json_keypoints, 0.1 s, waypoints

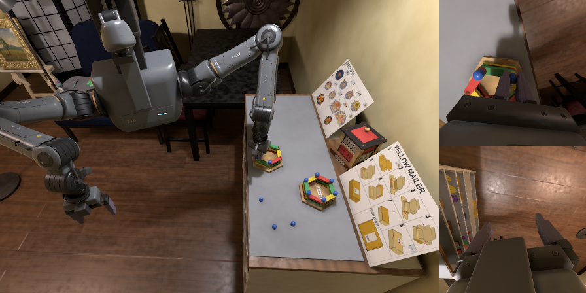R 463 -221 277, 0 0 -100, 0 -100 0, 94. L 259 467 79, 0 1 -100, -76 -65 0, 17. Base. Camera 937 105 1011, -65 16 -75, 29 96 -4
{"right": {"points": [463.3, -221.5, 396.8, 463.4, -164.4, 276.9, 463.3, -278.4, 276.8]}, "left": {"points": [259.6, 466.8, 198.6, 245.0, 455.5, 78.6, 273.3, 479.5, 78.7]}, "base": [0.0, 0.0, 0.000]}

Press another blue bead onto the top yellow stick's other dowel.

{"right": {"points": [463.2, -222.5, 397.6, 463.2, -165.6, 277.6, 463.2, -279.6, 277.7]}, "left": {"points": [259.0, 466.2, 198.7, 238.5, 448.9, 78.6, 279.5, 484.1, 78.7]}, "base": [-0.1, 0.1, 0.000]}
